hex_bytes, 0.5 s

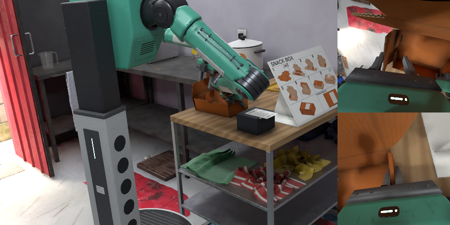R 298 593 1795, 50 72 48, 70 -1 -72, 9. L 137 504 1921, -19 96 19, 67 27 -70, 55. Base. Camera 629, -3 32 95, 100 10 0

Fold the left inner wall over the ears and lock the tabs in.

7FE7FD800800800800F568B245E7E343B9027DC811800800800
